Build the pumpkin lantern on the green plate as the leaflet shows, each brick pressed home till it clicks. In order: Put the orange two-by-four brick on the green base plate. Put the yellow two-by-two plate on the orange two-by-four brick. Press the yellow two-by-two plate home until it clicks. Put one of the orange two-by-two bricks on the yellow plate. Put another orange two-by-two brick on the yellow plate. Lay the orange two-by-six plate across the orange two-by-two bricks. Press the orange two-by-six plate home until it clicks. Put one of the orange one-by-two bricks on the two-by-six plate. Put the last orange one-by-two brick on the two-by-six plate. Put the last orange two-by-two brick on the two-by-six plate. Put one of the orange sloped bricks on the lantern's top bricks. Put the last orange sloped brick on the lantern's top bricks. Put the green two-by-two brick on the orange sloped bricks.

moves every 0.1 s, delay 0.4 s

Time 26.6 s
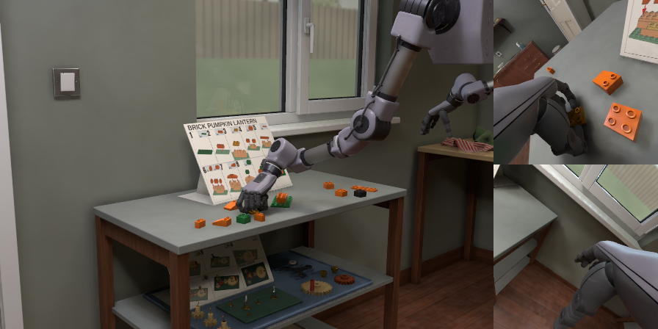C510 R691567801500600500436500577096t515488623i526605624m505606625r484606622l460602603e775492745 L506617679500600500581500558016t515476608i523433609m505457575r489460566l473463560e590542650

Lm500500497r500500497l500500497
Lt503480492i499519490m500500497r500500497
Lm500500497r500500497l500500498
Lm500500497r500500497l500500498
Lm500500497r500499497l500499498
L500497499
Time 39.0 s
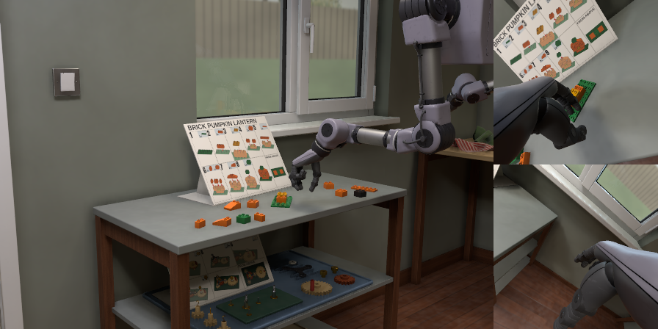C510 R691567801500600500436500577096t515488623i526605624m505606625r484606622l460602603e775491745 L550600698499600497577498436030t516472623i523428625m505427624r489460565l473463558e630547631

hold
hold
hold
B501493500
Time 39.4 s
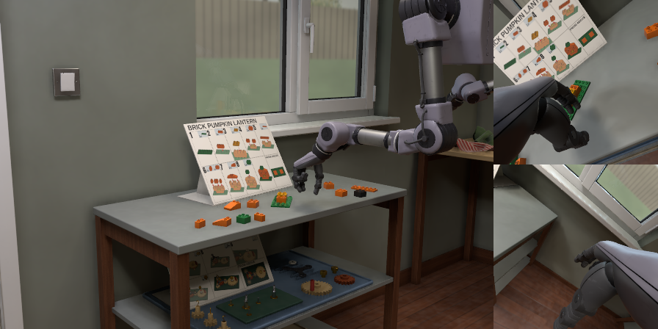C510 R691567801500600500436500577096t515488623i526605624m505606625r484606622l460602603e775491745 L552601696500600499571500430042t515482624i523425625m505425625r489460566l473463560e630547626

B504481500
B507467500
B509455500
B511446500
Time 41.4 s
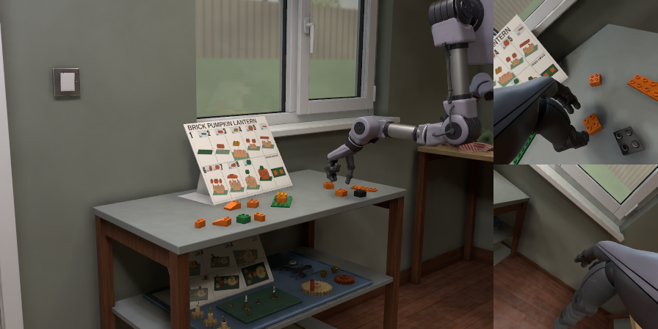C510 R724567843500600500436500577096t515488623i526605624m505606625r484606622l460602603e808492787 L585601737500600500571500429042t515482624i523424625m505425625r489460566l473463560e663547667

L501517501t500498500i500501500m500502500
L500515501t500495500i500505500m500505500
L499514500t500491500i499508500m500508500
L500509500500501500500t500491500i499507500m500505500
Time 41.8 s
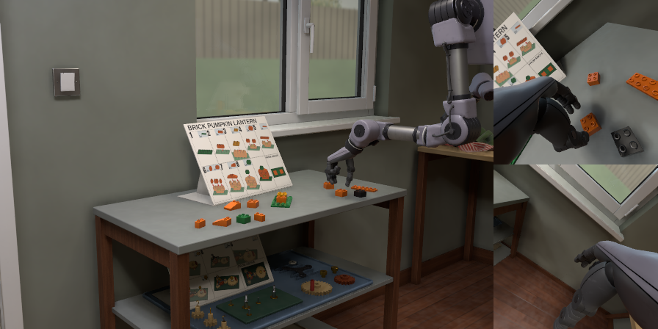C510 R724567843500600500436500577096t515488623i526605624m505606625r484606622l460602603e808492787 L585604738500600500571500429042t515482624i523424625m505425625r489460566l473463560e663547668

Lt500497500i500505500m500505500
L500500500500500500500t500494499i500503499m500504499
Lt502478493i499511497m500511496r500500497l500500498
Lt504463484i499518494m500517492
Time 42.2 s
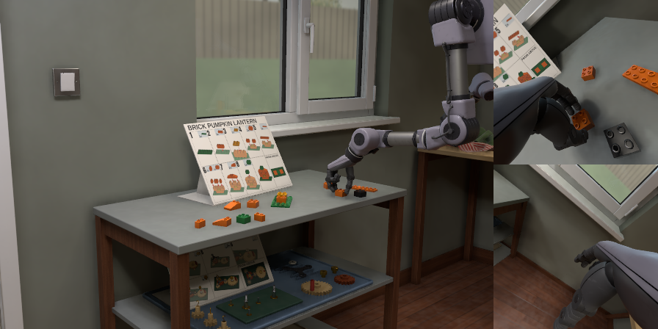C510 R724567843500600500436500577096t515488623i526605624m505606625r484606622l460602603e808492787 L586611738500600500571500429033t515477624i523429625m505430625r489460566l473463560e662547669

Lt504462483i498519494m500518492r500500497l500500497
Li498521493m500520491r500500497
Lt505464484i498520493l500500498
L500498500t504468487i499518494m500518493r500500497l500500498
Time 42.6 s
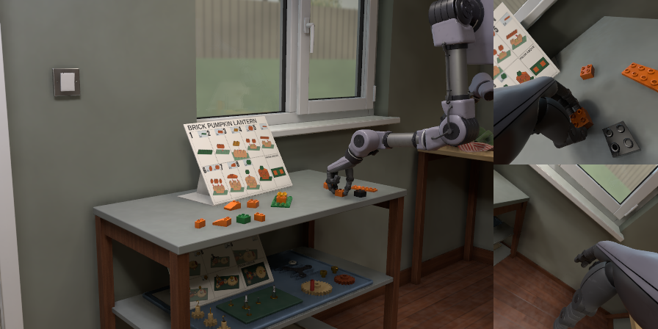C510 R724567843500600500436500577096t515488623i526605624m505606625r484606622l460602603e808492787 L585612738500600500570500429026t515474624i522432625m505432625r489460564l473462558e662547669

L500490500t504471489i499516495m500516494r500500497l500500498
L498481499500499500500t504474491i499515496m500514495l500499498
L487475496500496500500t503476492i499514496r500499497l500499498
L474475491500491500500t503478493i499513497m500513496l500499498
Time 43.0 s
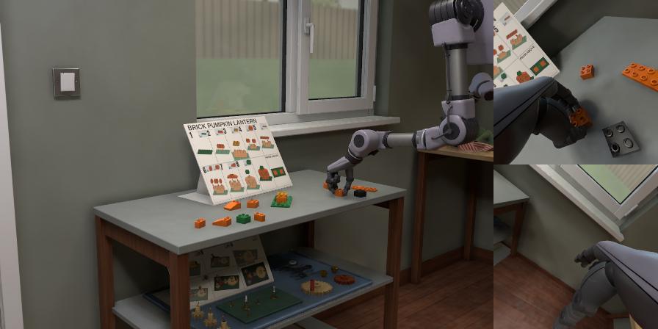C510 R724567843500600500436500577096t515488623i526605624m505606625r484606622l460602603e808492787 L585612738500600500570500429025t515473624i522432625m505432625r489460561l473462556e662547669

L460481487500487500500t502479494i499512497m500512496l500499498
L452490484500485500500m500511496r500499499
L448494483500483500500t502479494i499511497l500499499
L448496482499482500500m500510496r500499499l500499499
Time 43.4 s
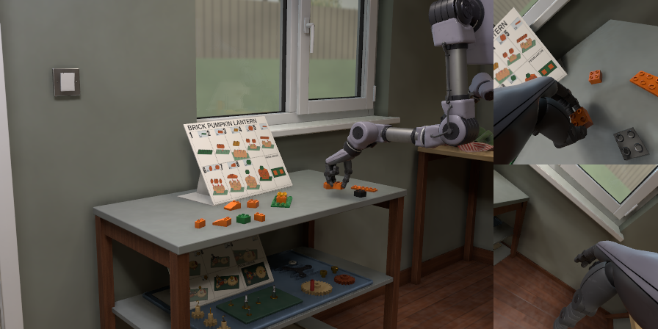C510 R725567843500600500436500577096t515488623i526605624m505606625r484606622l460602603e808491787 L582603737500600500573500432026t515473624i522432625m505432625r488459557l473462553e661547668

L449498483499482501500
L449499483500483501500t502477493m500511496
L451500483500484501500
L456502485500486501500
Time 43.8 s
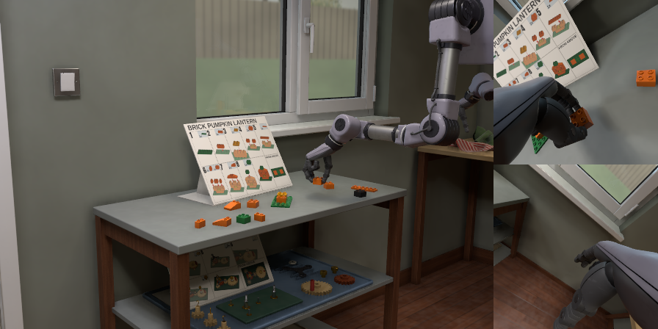C510 R724567843500600500436500577096t515488623i526605624m505606625r484606622l460602603e808491787 L561599730500600501587500451026t515474624i522433625m505433625r488458556l472460551e645547664

L468506490499490500500t503476492i499512496m500512495
L480508493499493500500
L491506497t503475491
L498502499500499501500t503473491i499513497m500513495
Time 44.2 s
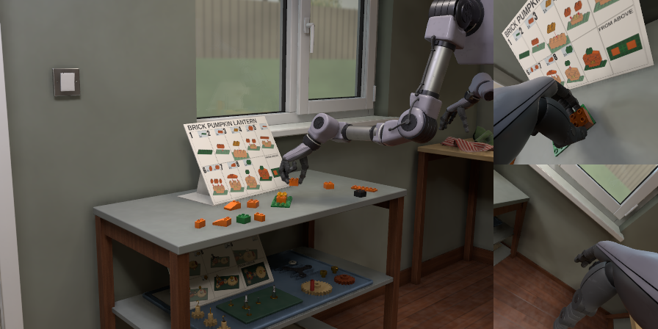C510 R724567843500600500436500577096t515488623i526605624m505606625r484606622l460602603e808492787 L540599722500600501597500474026t515474624i522433625m505433625r488457555l472460551e629544665

Lt503472490i499514496
Lt503471490i499515496m500514495
Lt503472490i499514496
Lt503473491m500513495
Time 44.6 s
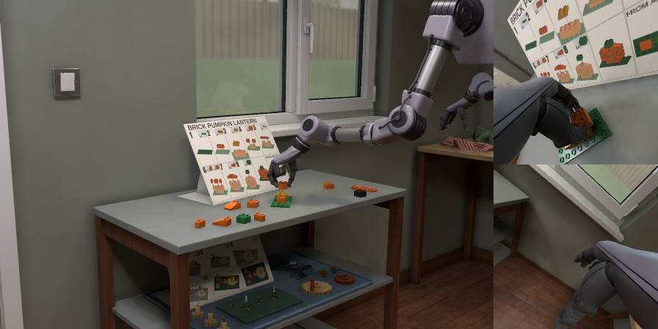C510 R724567843500600500436500577096t515488623i526605624m505606625r484606622l460602603e808492787 L532601720500600500598500483026t515474624i522433625m505433625r488457555l472460551e622542668

L500501500t503475492i499513497m500512495
L500503500
L500506500t503476492i499512496
L500506500t502477493m500511496
L500505499t502478493i499511497
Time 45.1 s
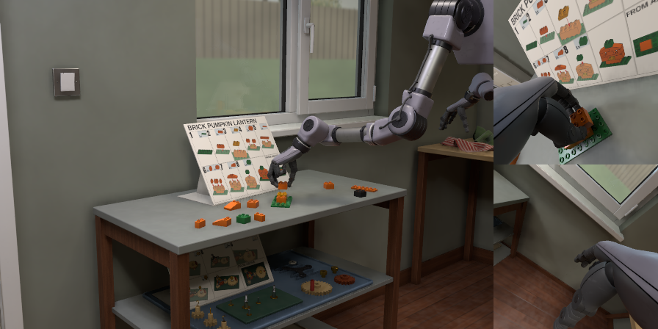C510 R724567843500600500436500577096t515488623i526605624m505606625r484606622l460602603e808492787 L532601720500600500599500483026t515474624i522433625m505433625r488457555l472460551e622543668

L500504499t502477493
L500503500t503476492i499512497m500512495
hold
L499500499
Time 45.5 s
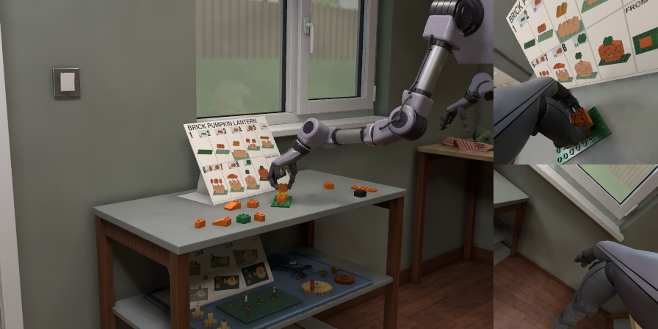C510 R724567843500600500436500577096t515488623i526605624m505606625r484606622l460602603e808492787 L532603720500600500599500483026t515474624i522433625m505433625r488457555l472460551e622543669

hold
L500501499t503471489i499515495m500514494
L501502500t504461482i498521492m500519491r500500501
L501503500t505460481m500520490
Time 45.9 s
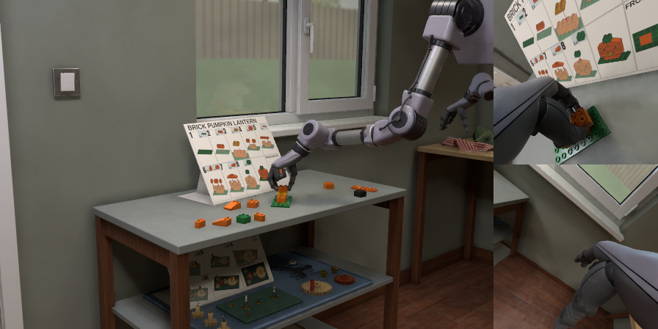C510 R724567843500600500436500577096t515488623i526605624m505606625r484606622l460602603e808492787 L532604720500600500599500483026t515474624i522432625m505433625r488457555l472460551e622543669

L502504499t505459480i498522492m500521490
L502506499
L503508499
L504509499
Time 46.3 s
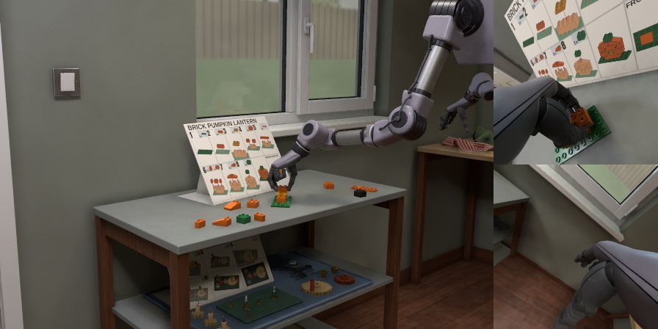C510 R724567843500600500436500577096t515488623i526605624m505606625r484606622l460602603e808492787 L532604720500600500599500483025t515473624i522433625m505433625r488457556l472460551e622543669

L505510498
L505512498
L506512497
L507511497
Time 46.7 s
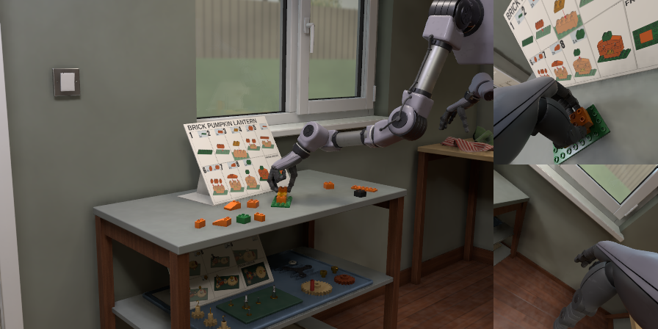C510 R724567843500600500436500577096t515488623i526605624m505606625r484606622l460602603e808492787 L532605720499600500599501483025t515473624i522433625m505433625r488457556l472460551e623543669

L506512498
L504512498
hold
L506511498
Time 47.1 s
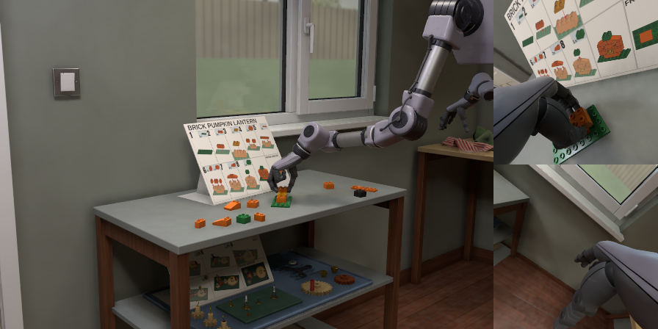C510 R724567843500600500436500577096t515488623i526605624m505606625r484606622l460602603e808492787 L532606720498600501598502483025t515473624i522433625m505433625r488457556l472460551e623543669

hold
hold
hold
L504508498
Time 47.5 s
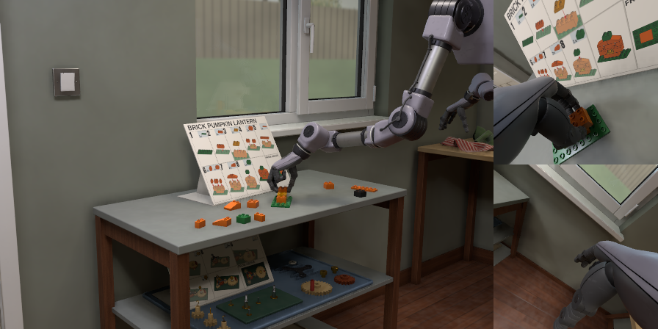C510 R724567843500600500436500577096t515488623i526605624m505606625r484606622l460602603e808492787 L532606720498600500598502483025t515473624i522433625m505434624r488457556l472460551e623543669

L502505499t504468488i499517495m500516494
L501502500t501488498i500506499m500506499
L501501500t500501500i500499500m500500499
L501501500m500500499
Lt500500499m500500499
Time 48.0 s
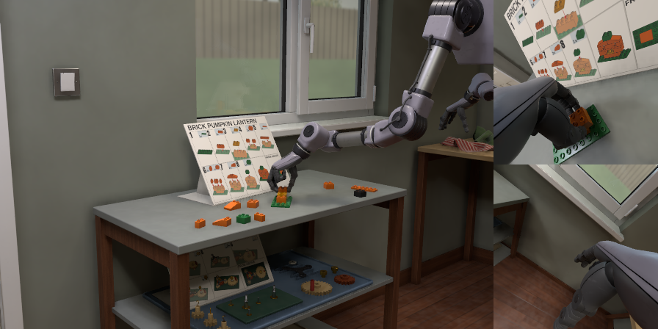C510 R724567843500600500436500577096t515488623i526605624m505606625r484606622l460602603e808492787 L532606720499600500599501483025t515473624i522433625m505433624r488457556l472460551e623543669

Li500499500m500499500
L500498500t500502500i500497500m500497500
L500490500t500506500i501493500m500493500r500501503l500501502
L501481501500502500500t500505500i500495500m500495500r500501505l500501504
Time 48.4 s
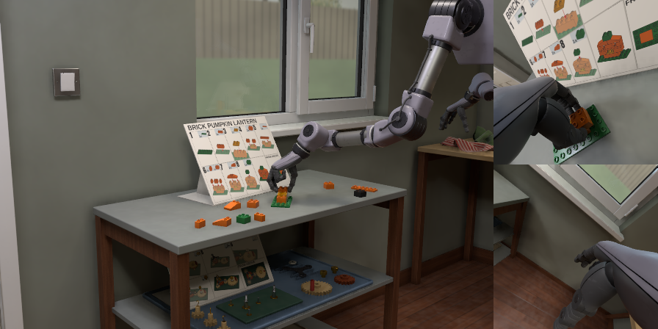C510 R724567843500600500436500577096t515488623i526605624m505606625r484606622l460602603e808492787 L532606720500600500599500483029t515476624i522432625m505432624r488457556l472460551e622543669

L509479510500507500500t500505500i500495500m500495500r500501505l501502505
L518482520500513500500t500502501i500498500m500498501r500501505l500502505
L526490527500517500500i500499500m500500501r500501504l500501504
L529496529500519499500i500501500r500501503l500500503
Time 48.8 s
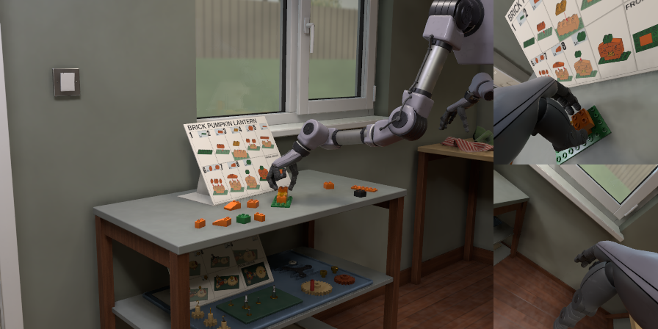C510 R724567843500600500436500577096t515488623i526605624m505606625r484606622l460602603e808491787 L532603720500600500598500483038t515480624i523426625m505427624r488458558l472461552e622543668

L528500528500519499500r500501502
L526501528500519500500l500500501
L526502528501519500500
L526502528501519500500
